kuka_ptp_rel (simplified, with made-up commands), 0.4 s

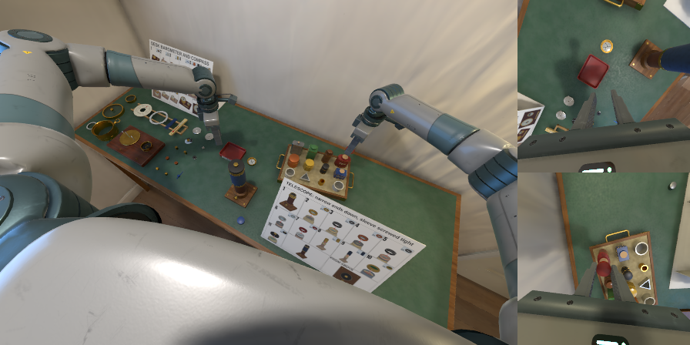R joints 69 25 -84 69 -107 80 -23, 709 -175 152, 0 0 -100, -93 37 0, 34. L joints 83 56 -110 104 79 -67 -9, 557 360 178, 0 0 -100, -87 -50 0, 35. Torso joints 884. Base. Camera 120 24 812, 46 17 -87, 34 -94 0

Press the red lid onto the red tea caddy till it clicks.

R: PTP_REL {A1 -0.04, A2 -0.07, A3 -0.02, A4 -0.04, A5 -0.04, A6 -0.03, A7 0.04}
R: GRIP(23.6)
L: PTP_REL {A1 -0.02, A2 0.01, A3 0.00, A4 -0.05, A5 0.03, A6 0.03, A7 -0.07}
